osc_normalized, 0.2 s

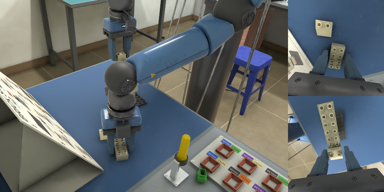R 310 -120 155, 0 0 -100, 99 -15 0, 42. L 488 104 21, -1 0 -100, -86 51 1, 42. Base. Camera 785 457 539, -58 -55 -59, -72 69 7

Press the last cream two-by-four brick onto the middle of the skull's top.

[0.000, 0.000, 0.000, 0.000, 0.000, 0.000, 0.11, 0.004, 0.001, -0.026, 0.000, 0.000, 0.000, 0.15, 0.000, 0.000, 0.000]
